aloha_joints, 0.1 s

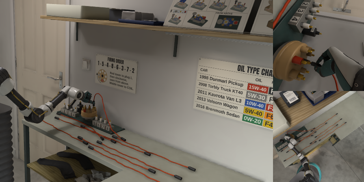R joints 36 10 84 21 -49 -81, 709 -308 933, 73 -46 -50, 55 84 3, 1, tips 15 36 124, 16 59 125, 6 45 63, -10 43 55, -22 42 51. Torso joints 316. Base. Camera -979 -1678 1595, 83 49 -25, 52 -85 6
[0.622, 0.169, 1.463, 0.360, -0.862, -1.406, 0.01, 0.015, 0.036, 0.124, 0.016, 0.059, 0.125, 0.006, 0.045, 0.063, -0.010, 0.043, 0.055, -0.022, 0.042, 0.051, 0.316, 0.000, 0.000, 0.000]

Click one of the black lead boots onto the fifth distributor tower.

[0.596, 0.189, 1.459, 0.419, -0.808, -1.395, 0.00, 0.022, 0.067, 0.108, 0.023, 0.028, 0.109, 0.006, 0.045, 0.063, -0.010, 0.043, 0.055, -0.022, 0.042, 0.051, 0.315, 0.000, 0.000, 0.000]
